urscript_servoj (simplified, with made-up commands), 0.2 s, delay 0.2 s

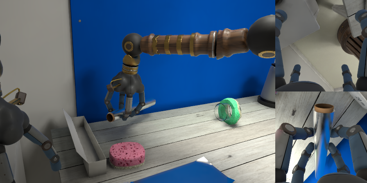R joints 35 61 -77 61 54 -76 54, 872 -305 92, 18 1 -98, 85 -50 15, 45, tips 0 -32 177, 33 6 176, 4 33 177, -32 -4 177. L joints 46 49 -81 102 51 -104 138, 653 178 141, 0 0 -100, 0 -100 0, 195, tips 0 110 179, 110 0 179, 0 -110 179, -110 0 179. Torso joints 481. Camera 223 224 455, 70 -65 -31, -67 -74 3
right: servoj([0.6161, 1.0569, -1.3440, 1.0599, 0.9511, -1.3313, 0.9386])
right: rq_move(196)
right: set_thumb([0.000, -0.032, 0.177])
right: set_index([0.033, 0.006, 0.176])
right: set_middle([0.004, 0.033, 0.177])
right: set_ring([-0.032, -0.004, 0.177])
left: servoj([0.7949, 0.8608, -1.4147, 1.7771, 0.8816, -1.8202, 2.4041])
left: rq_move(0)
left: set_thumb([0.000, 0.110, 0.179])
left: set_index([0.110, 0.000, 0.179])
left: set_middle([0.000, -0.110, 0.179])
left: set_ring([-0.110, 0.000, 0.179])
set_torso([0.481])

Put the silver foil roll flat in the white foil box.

right: servoj([0.6694, 1.0497, -1.3926, 1.2443, 0.9826, -1.3918, 0.8630])
right: rq_move(216)
right: set_thumb([0.001, -0.016, 0.169])
right: set_index([0.011, -0.015, 0.164])
right: set_middle([-0.015, 0.011, 0.164])
right: set_ring([-0.011, 0.015, 0.165])
left: servoj([0.7953, 0.8610, -1.4144, 1.7784, 0.8820, -1.8210, 2.4045])
